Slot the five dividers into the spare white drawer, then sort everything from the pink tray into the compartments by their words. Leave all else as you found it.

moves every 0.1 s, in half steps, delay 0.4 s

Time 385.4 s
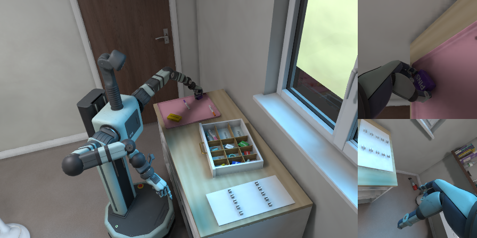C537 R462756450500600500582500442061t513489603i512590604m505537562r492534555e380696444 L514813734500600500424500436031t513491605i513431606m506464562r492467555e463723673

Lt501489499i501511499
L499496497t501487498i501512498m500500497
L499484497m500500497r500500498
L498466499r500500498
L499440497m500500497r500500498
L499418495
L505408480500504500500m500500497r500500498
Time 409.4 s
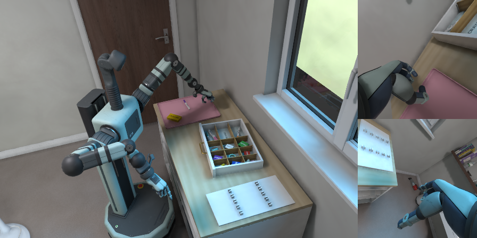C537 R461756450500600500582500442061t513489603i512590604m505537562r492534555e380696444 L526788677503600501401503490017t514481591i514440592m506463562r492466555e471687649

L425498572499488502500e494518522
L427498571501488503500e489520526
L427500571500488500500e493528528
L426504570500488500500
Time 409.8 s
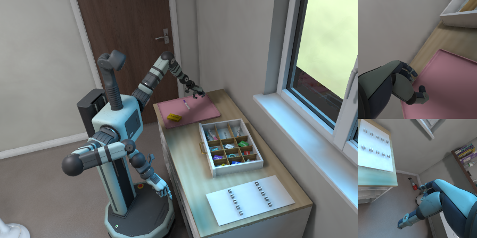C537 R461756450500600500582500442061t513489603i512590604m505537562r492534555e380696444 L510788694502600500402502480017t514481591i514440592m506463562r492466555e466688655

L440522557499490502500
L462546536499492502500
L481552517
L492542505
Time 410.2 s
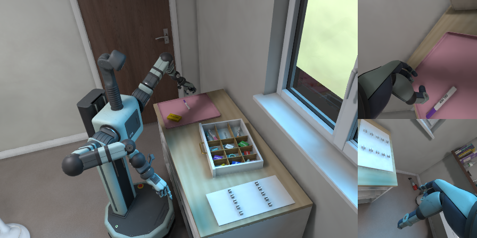C537 R462756450500600500582500442061t513489603i512590604m505537562r492534555e380695444 L494789709501600500404501471017t514481591i514440592m506463562r492466555e463694662

L497526501
L498508499
hold
hold
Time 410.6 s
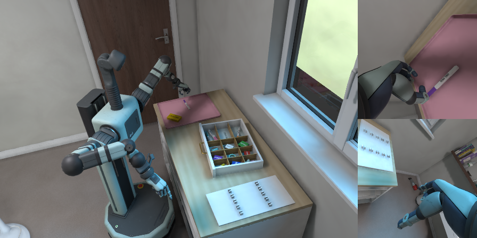C537 R461756450500600500582500442061t513489603i512590604m505537562r492534555e380695444 L487798716500600500406499467017t514481591i514440592m506463562r492466555e461702668

hold
hold
hold
L497498498
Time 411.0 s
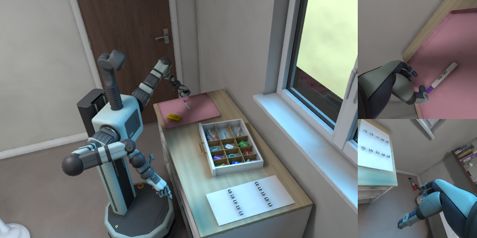C537 R462756450500600500582500442061t513489603i512590604m505537562r492534555e380695444 L487800716500600500406500467017t514481591i514440592m506463562r492466555e461703669

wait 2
L499500497
L500512496
L501526494
L502542492
L504552489t500498500i500502500
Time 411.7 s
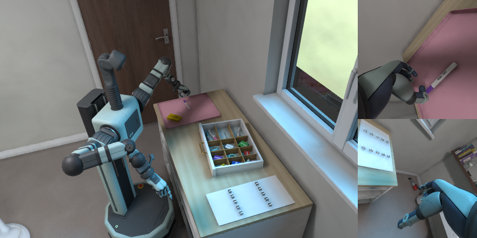C537 R462756450500600500582500442061t513489603i512590604m505537562r492534555e380695444 L487800716500600500406500467017t514481591i514440592m506463562r492466555e461703669

L502550492t500499500i500501500
L499544497t501496499i501503499m500500499r500500499
L498534499t500499500i500501500m499500500r500500501
L497524498t501496500i501504500
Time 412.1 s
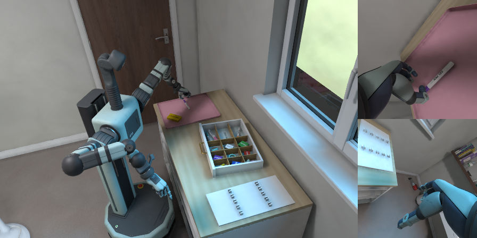C537 R462756450500600500582500442061t513489603i512590604m505537562r492534555e380695444 L488808715499600500406499467017t514481591i514440592m506463562r492466555e460708671

L496512500i500504500r500500501
L498504499i500505500
Lt500498500i500505500
Lt500498499i501505500
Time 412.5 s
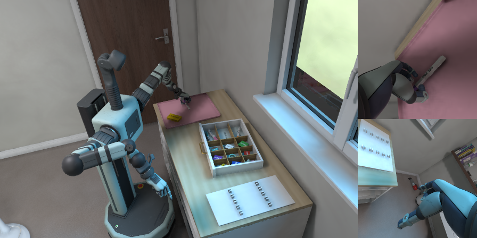C537 R462756450500600500582500442061t513489603i512590604m505537562r492534555e380695444 L488817714500600500406499467013t514479591i514442591m505463562r492466555e459713673

Lt500498500i501505500
Lt500497500i501505500
Lt500497500i500505500
Lt500500499i500501499r500500499
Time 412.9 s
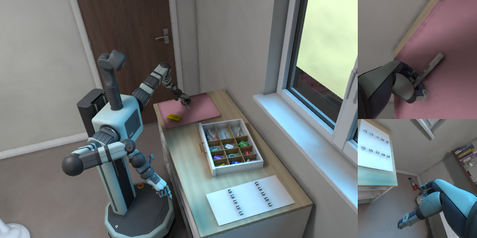C537 R462756450500600500582500442061t513489603i512590604m505537562r492534555e380695444 L488818714500600500406499467008t515475591i515447592m505463562r492466556e458714674

Lt500498498i500502498m501500498r500500497
Lm501500497
L498496499t500496499i500504499
L498484499m500500497r500500498
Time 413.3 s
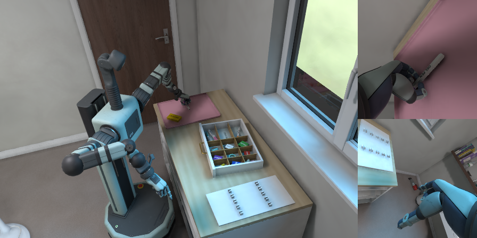C537 R461756450500600500582500442061t513489603i512590604m505537562r492534555e380695444 L488818714500600500406500467004t515474591i515451592m505463562r492466556e458714674

L498468499m500500497r500500498
L498442499r500500498
L499420497m500500498r500500498
L504406493500502500500e514434464
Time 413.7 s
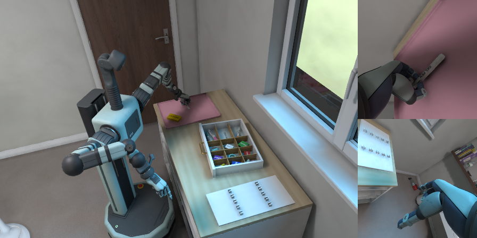C537 R462756450500600500582500442061t513489603i512590604m505537562r492534555e380695444 L488818714500600500406499467004t514474590i515452591m506463559r492466553e459713673

L512402484500504500500e510430460
L529420464502506501500
L549444441503510499500
L564472429504514500500
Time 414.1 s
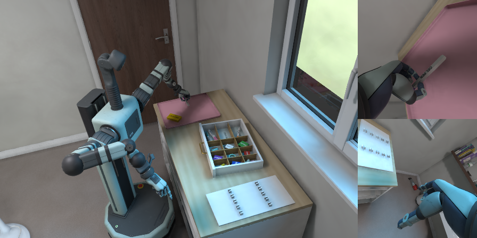C537 R462756450500600500582500442061t513489603i512590604m505537562r492534555e380695444 L488804714499600500406499467004t514474591i515452592m506463556r492466551e462702667

L569490423503516502500
L569498420503514502500
L569500420503514499500
L569500420503516499500
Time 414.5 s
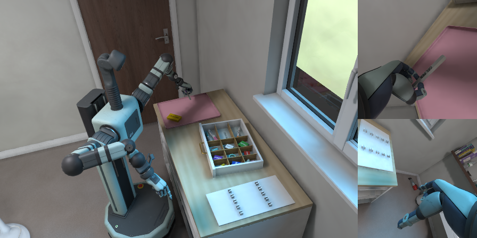C537 R461756450500600500582500442061t513489603i512590604m505537562r492534555e380695444 L497789704500600502404500473004t514474591i515452592m506463556r492466550e467690656

L568498422504514500500
L568498422504514500500
L569498420504516500500
L570500421504516500500
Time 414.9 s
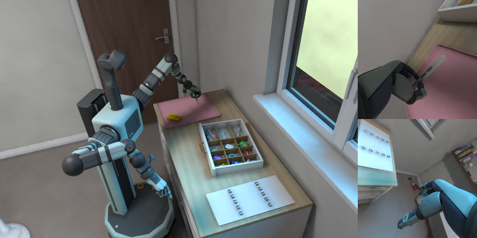C537 R462756450500600500582500442061t513489603i512590604m505537562r492534555e380696444 L513788687499600505401500484004t514474591i515452592m506463556r492466550e475687644

L570500421503514499500
L569498420503514499500
L568498422504514500500
L568500422504514500500
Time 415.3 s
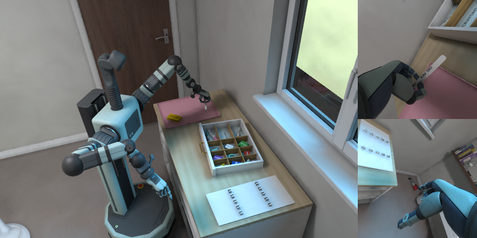C537 R462756450500600500582500442061t513489603i512590604m505537562r492534555e380696444 L529788669499600509400500496004t514474591i515452592m506463556r492466550e481687632

L568500422504514500500
L568498422504516500500
L569498423503516499500
L569500423503514499500
